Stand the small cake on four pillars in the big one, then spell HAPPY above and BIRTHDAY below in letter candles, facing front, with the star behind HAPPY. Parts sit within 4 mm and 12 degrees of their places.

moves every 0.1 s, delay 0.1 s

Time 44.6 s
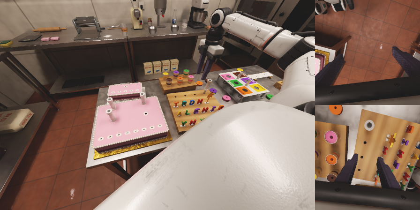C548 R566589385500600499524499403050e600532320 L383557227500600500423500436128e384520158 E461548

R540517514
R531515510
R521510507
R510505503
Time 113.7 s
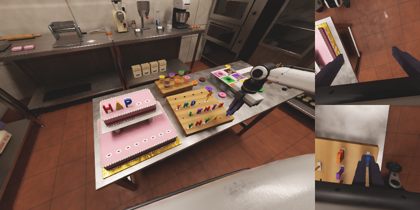C548 R603623343500600500532500405008e626537275 L378561278500600500404500473128e365522210 E485548

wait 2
R500491500
R500481500
R499475500
R496471499
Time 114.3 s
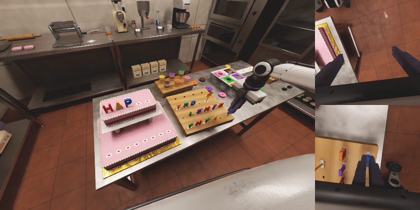C548 R603616344500600500532500405008e627536274 L378561278500600500404500473128e365522210 E485548

R487466498
R477463497500499500500
R467465496e496492508 Le500501500
R461468495e493491512
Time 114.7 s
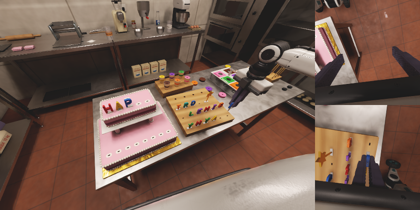C548 R593600342500600500533500406008e626533275 L378561278500600500404500473128e365522210 E485548

R458472494499499500500
R456475493
R454477494
R454478494500499501500
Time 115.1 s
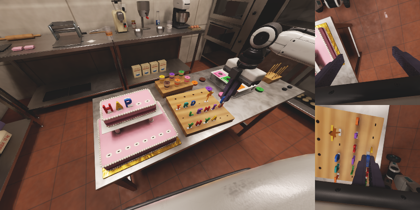C548 R574588340501600500534500406008e622531283 L378561278500600500404500473128e365522210 E485548

R453479493
R453481493500499500500e479488524
R452482494500498500500
R453482494
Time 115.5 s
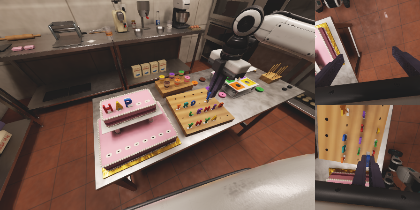C548 R553579337501600501536500407008e612526293 L378561278500600500404500473128e365522210 E485548

R453483493499499501500
R452484493
R451486493500499500500e465486522
R451486494e463485520
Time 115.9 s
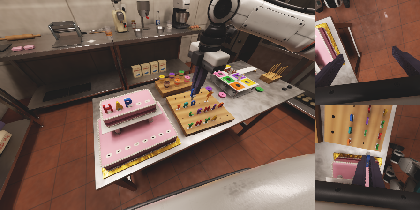C548 R534573334500600500537500407008e602523301 L378561278500600500404500473128e365522210 E485548

R451487494500499501500e461487518
R451488493
R451489493500499501500
R450490493
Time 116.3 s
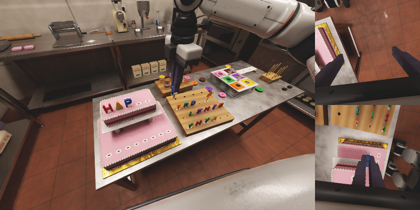C548 R513567331500600500538500407008e585517309 L378561278500600500404500473128e365522210 E485548

R449491493500499500500
R450493493e454489504
R452495494
R455497494
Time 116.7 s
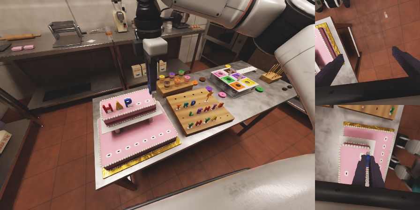C548 R490564328501600499539499408008e564512313 L378560278500600500404500473128e365522210 E485548

R465499495501499501500
R476500497
R488500499
hold
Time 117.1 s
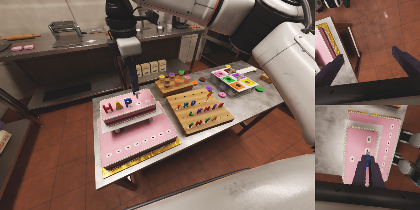C548 R476563326501600500540500408008e548511312 L378560278500600500404500473128e365522211 E485548

hold
hold
R502507500500500501500
R503514501
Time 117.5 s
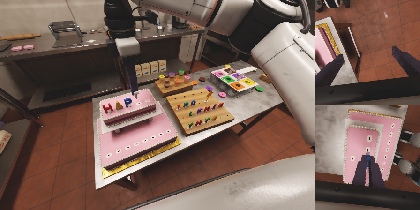C548 R477564326500600500540500408008e549512313 L378560278500600500404500473128e365522211 E485548

R503517501
R501516500e503505502
R500516500e502506502
R501516500e502507502
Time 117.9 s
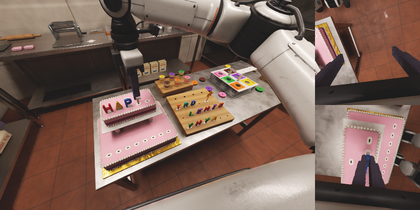C548 R477571326500600500540500408008e551515313 L378561278500600500404500473128e365522210 E485548

R501515500e501507502
R500513500e501504501
R500508500e500503501
hold
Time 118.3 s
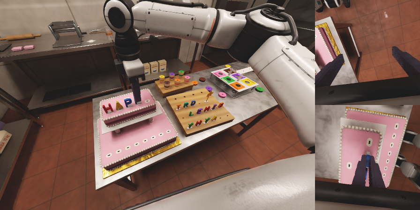C548 R477577326500600500540500408008e552518314 L378561278500600500404500473128e365522210 E485548

hold
hold
R500500500500500500522
hold
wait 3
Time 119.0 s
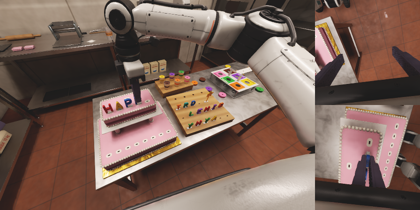C548 R477577326500600500540500408027e552518314 L378561278500600500404500473128e365522210 E485548

hold
hold
hold
R501490500 Le500505501
R503479501
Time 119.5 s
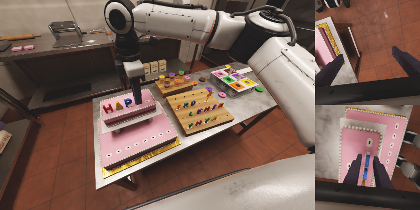C548 R478577326500600500540500408030e552518314 L378561278500600500404500473128e365522210 E485548

R510470504500501500500
R519465507
R532473509500502499500
R542484511
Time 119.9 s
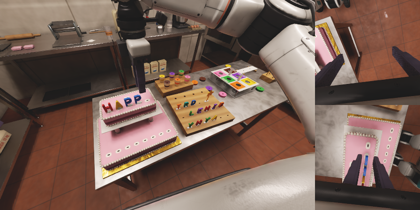C548 R484562328499600500538501408030e555512313 L378559279500600500404500473128e365522211 E485548

R548497508499502500500e543501497
R549506505499502500500e546505495
R548514502500502499500e545510493
R546520501500502499500e544514491
